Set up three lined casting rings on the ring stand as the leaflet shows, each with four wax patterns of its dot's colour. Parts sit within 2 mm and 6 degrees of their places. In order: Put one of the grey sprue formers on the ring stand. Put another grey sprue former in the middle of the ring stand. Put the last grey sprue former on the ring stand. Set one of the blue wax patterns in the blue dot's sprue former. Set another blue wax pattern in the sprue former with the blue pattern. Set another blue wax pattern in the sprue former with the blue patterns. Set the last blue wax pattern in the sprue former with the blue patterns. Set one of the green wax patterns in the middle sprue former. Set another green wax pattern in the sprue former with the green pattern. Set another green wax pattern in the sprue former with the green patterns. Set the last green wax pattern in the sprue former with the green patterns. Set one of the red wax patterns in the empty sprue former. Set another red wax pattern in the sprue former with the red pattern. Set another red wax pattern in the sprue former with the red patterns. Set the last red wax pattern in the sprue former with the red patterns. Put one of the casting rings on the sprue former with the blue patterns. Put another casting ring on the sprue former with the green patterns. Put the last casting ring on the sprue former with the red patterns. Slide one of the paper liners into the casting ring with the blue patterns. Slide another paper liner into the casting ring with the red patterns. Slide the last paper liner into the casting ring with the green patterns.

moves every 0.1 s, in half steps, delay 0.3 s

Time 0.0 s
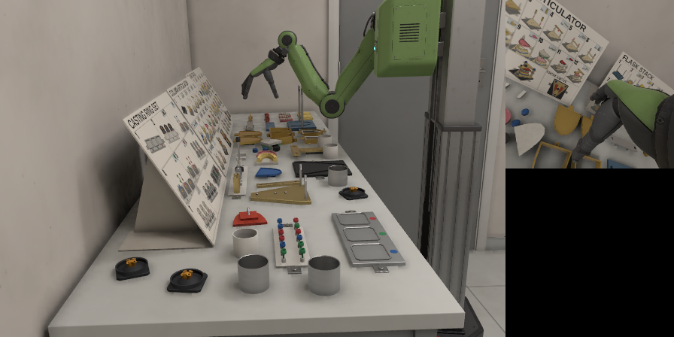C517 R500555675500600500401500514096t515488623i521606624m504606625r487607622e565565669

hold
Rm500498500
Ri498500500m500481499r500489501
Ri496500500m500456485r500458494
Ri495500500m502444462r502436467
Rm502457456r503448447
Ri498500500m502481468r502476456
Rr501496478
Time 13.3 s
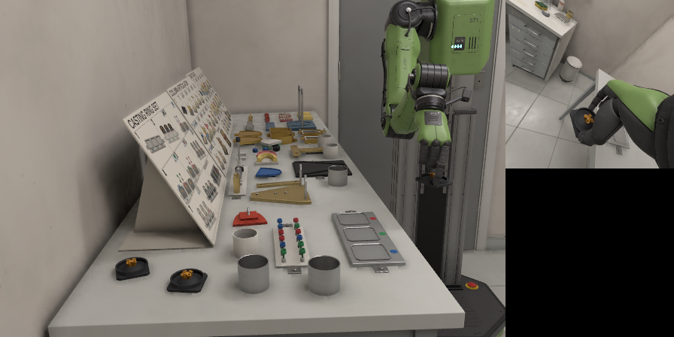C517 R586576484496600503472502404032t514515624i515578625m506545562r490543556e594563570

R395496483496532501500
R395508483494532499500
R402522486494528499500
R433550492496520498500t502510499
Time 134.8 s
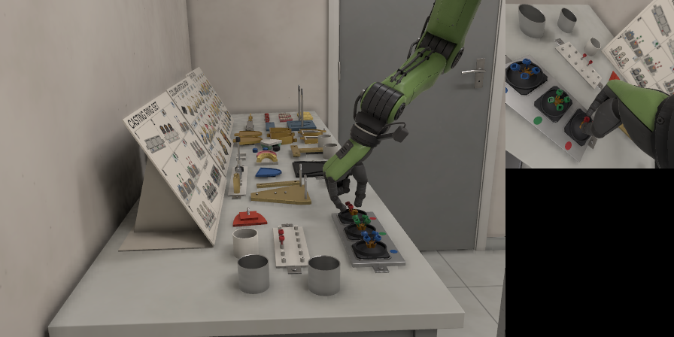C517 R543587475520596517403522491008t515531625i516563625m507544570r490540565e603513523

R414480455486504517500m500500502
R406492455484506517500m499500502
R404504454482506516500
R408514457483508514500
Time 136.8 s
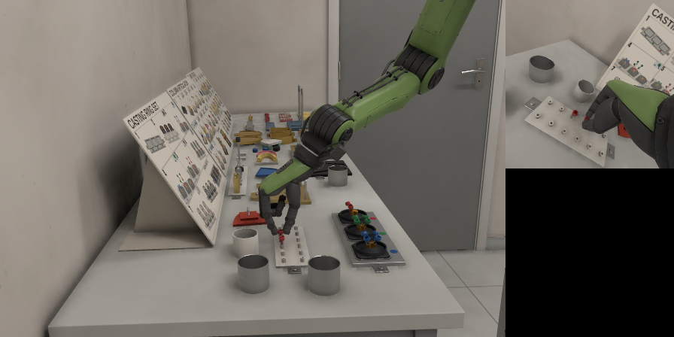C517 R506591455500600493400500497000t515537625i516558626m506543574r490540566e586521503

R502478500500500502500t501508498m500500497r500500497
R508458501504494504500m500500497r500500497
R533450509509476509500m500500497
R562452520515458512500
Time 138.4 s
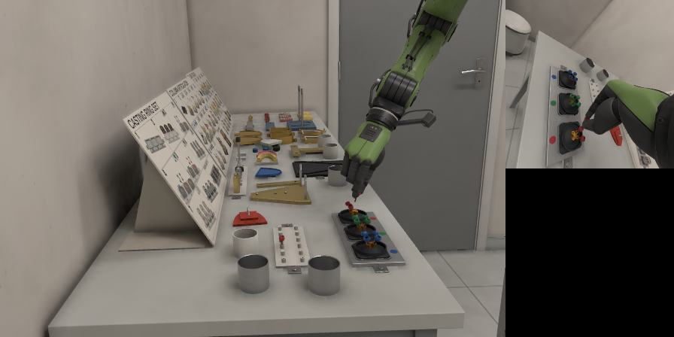C517 R550581473479596516443501418000t515537625i516557626m507544565r490542558e609498538

hold
R502498500
hold
R500502502
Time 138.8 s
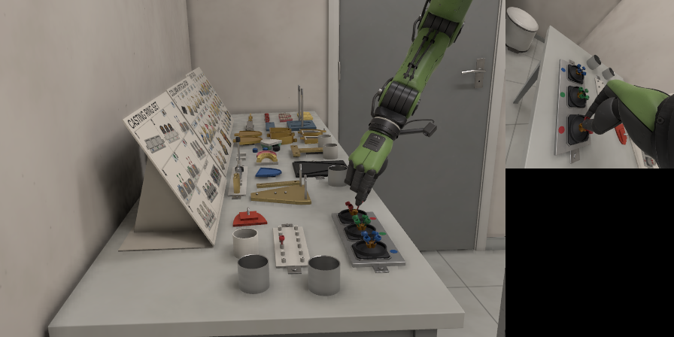C517 R549585474478596517443502418000t515537625i516557626m507544565r490542558e610499537

R500504502
R500506502
R498506502
R498506502
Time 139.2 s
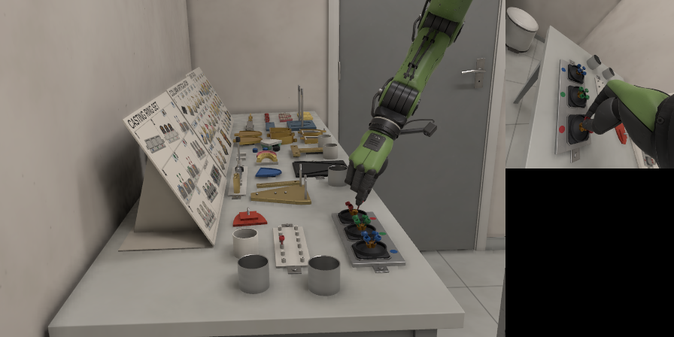C517 R550585474478596517443502418000t515537625i516557626m507544565r490542558e610499537

R498506500
hold
R500502500500500500500
R500502502
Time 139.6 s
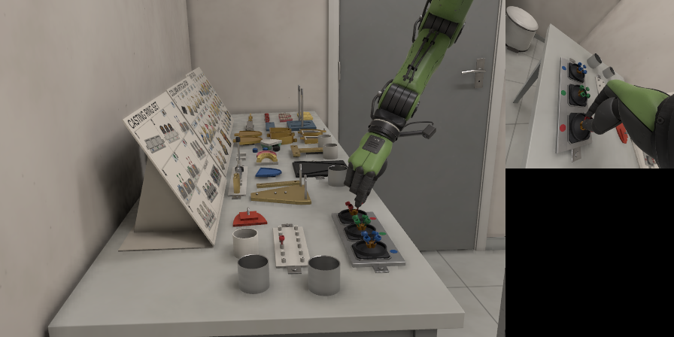C517 R549586475478596517443501418000t515537625i516557626m507544565r490542558e610500537

hold
hold
hold
hold
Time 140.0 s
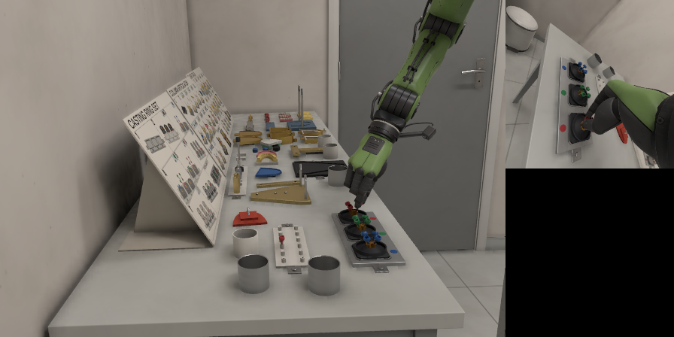C517 R549586475478596517443501418000t515537625i516557626m507544565r490542558e610500537

hold
hold
R500502500
R500504502
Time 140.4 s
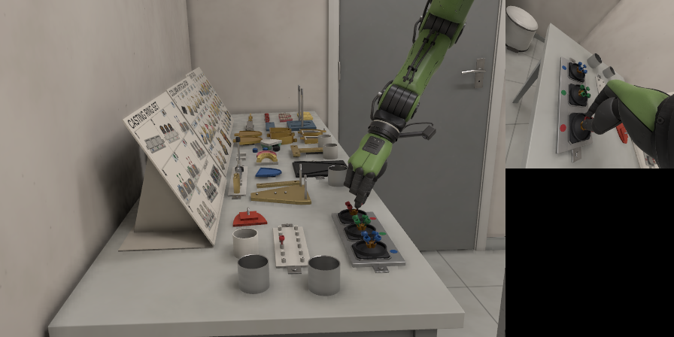C517 R549586475478596517443501418000t515537625i516557626m507544565r490542558e610500537

hold
R500500500
hold
hold
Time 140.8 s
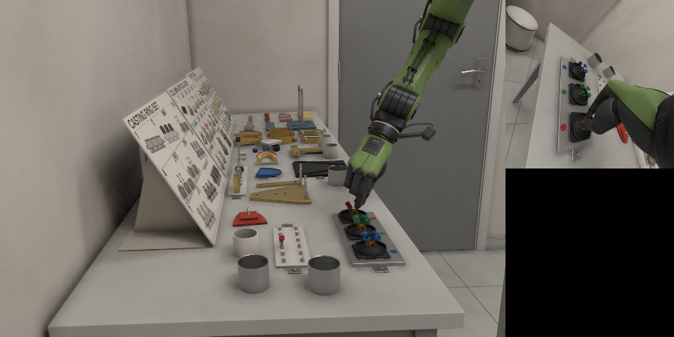C517 R549587475478596517443501418000t515537625i516557626m507544565r490542558e610500536

R500502500
hold
R500502500500502500500
R500504500
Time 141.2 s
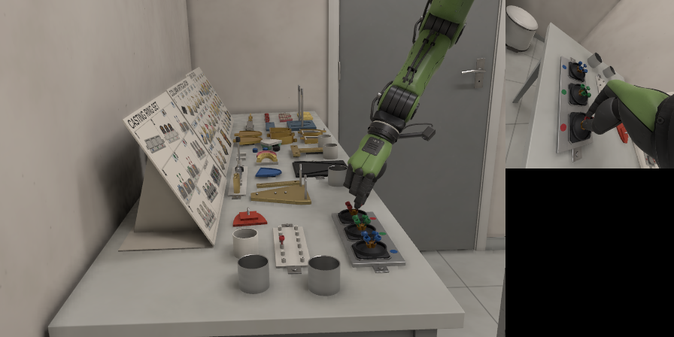C517 R549587475478596517443501418000t515537625i516557626m507544565r490542558e610500536

hold
hold
Rt502508498
hold
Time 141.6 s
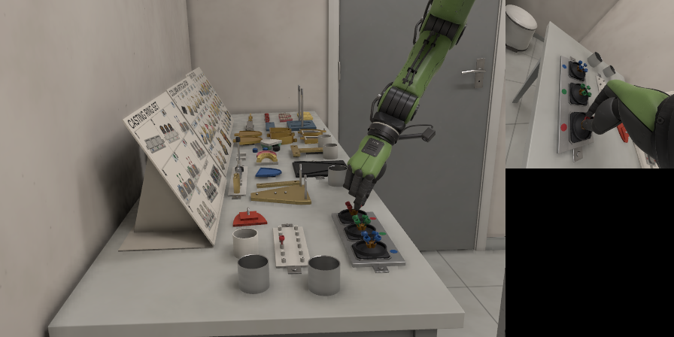C517 R549588475478596517443501418000t515537625i516557626m507544565r490542558e611501536

hold
hold
Rt501506498i501494498
Rt500502499i500498499
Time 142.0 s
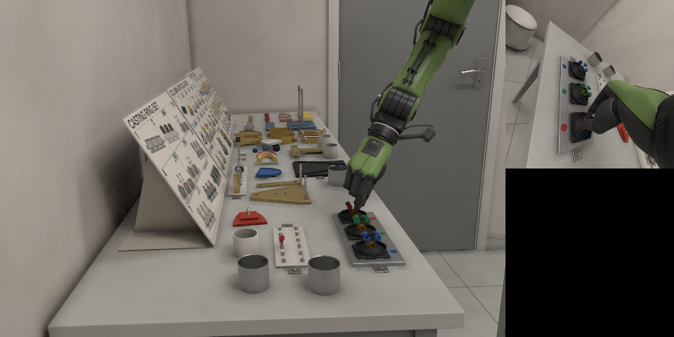C517 R549588475478596517443501418000t516537625i516558626m507544565r490542558e611501536

Rt500499500i500501500
Rt500498500i500502500
Rt500497500i499503500
Rt500496500i499504500
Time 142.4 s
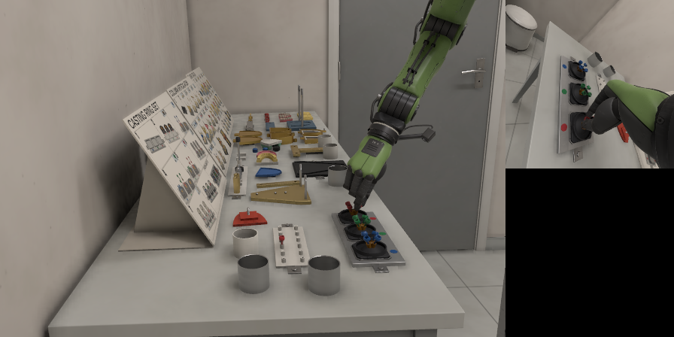C517 R549588475478596517443501418000t516536625i516558626m507544565r490542558e611501536

Rt500495500m500500502r500499503
Rt500497500i500502500r500499505
Rm500499507r500499506
Rr500499505
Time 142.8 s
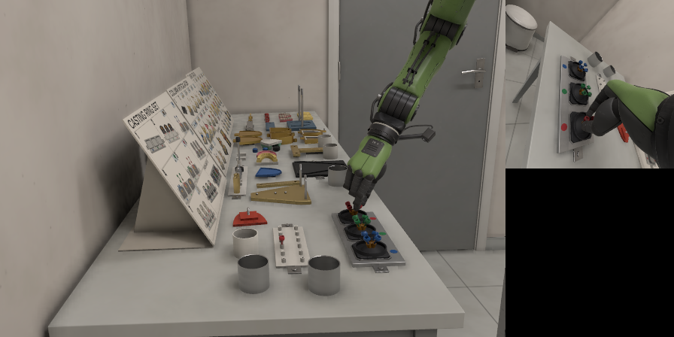C517 R549588475478596517443501418006t516532625i515562626m507544565r490542559e611501536

R500496500498500500500
R503476492498500498500m500500502
R500458484496504496500m500500502
R469458467490520495500
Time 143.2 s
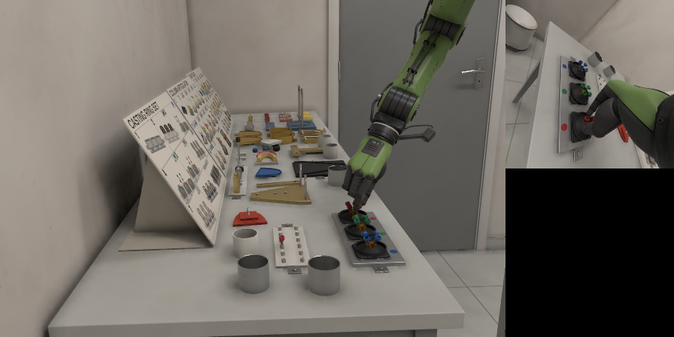C517 R549588475478596517443501418007t516531625i515563626m507543571r490540565e611501536

R438468454484536494500m499501502
R415480447480548496500
R407492449479552494500
R403500448477554494500
